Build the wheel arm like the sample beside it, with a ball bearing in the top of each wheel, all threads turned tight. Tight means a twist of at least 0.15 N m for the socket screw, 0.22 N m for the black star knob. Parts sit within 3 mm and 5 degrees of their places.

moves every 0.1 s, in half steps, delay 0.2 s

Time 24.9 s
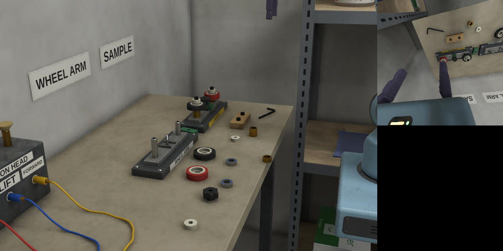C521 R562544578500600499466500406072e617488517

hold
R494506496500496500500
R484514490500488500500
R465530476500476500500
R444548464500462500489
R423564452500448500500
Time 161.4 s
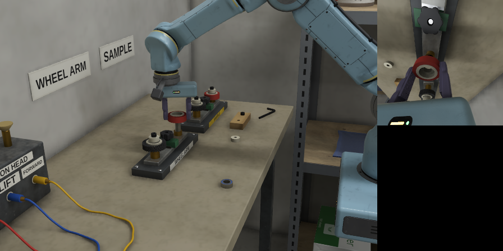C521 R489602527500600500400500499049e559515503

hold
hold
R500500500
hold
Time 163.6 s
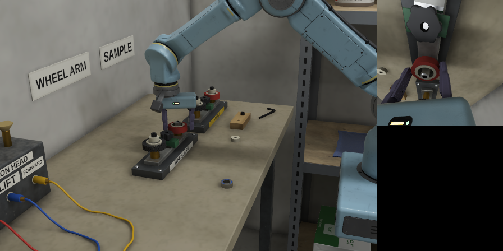C521 R488609527500600500400500499059e556518503

R500462500
R501452497
R506460489
R512472477500500500479
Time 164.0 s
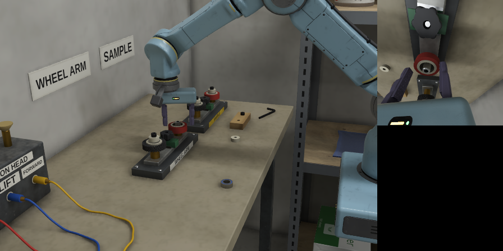C521 R488603527500600500400500499059e559516503

R524486456
R535496433
R547504410
R555510398
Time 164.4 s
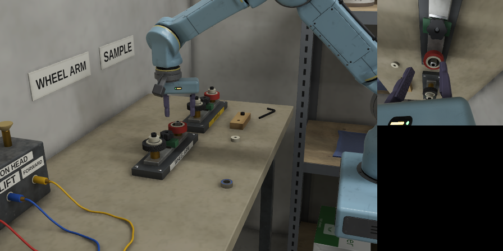C521 R491598522500600500400500499049e562512500

R559518389
R559530389
R558544390
R558552390
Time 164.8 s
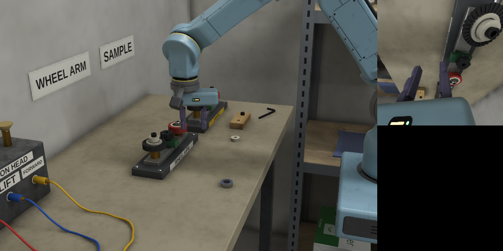C521 R504601497500600501400500499038e573505487

R550550407
R541544422497500499500
R528530445
R516516468
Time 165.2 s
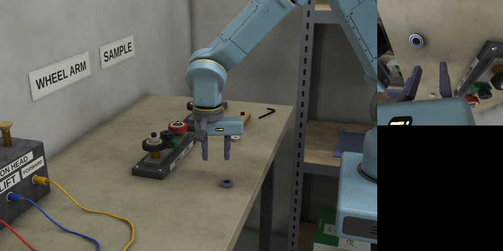C521 R516611475500600501400500499038e576505477

R509508485
hold
hold
hold
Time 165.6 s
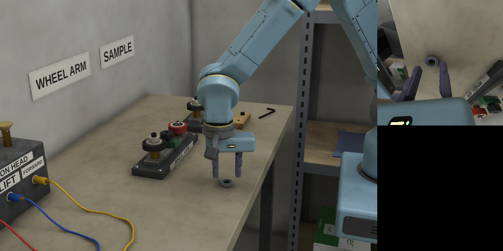C521 R519615469500600500400500499038e577506475

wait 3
R501508502
R503516501
R503518501
R500516500
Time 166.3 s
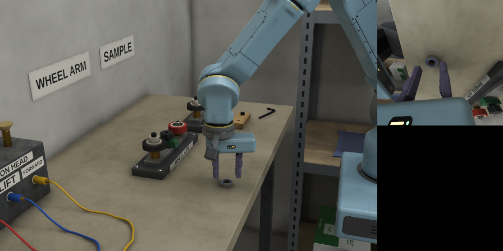C521 R519615469500600500400500499038e576506475

R500514500
R500508500
R503504501
hold
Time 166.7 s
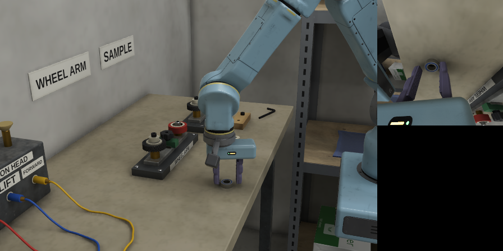C521 R519619469500600500400500499038e574508474

R502500499500500500462
hold
hold
hold
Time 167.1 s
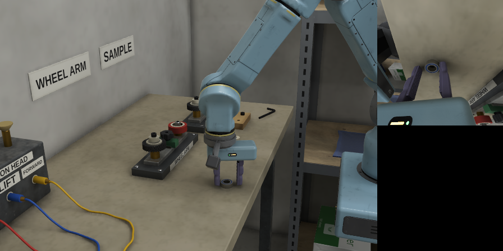C521 R520619469500600500400500499038e574507474

hold
hold
hold
hold
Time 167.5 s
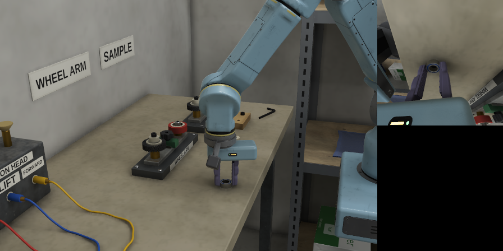C521 R520619469500600500400500499026e574507474

R500492500
R499484503
R496470511
R489456525
R478442548
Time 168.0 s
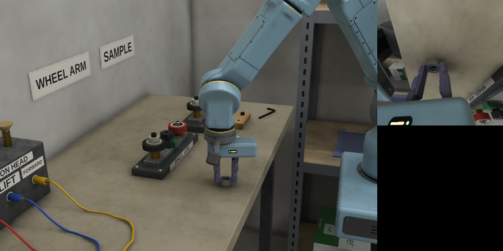C521 R519616470500600500400500499026e576506475

R467434568
R458440587502500499500
R450450602
R445468611
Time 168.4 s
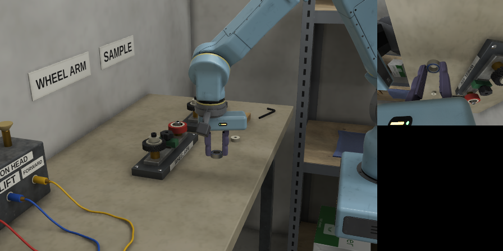C521 R513603484500600500400500499026e578502483

R445482611
R447490610501500502500
R448498607
R457502592
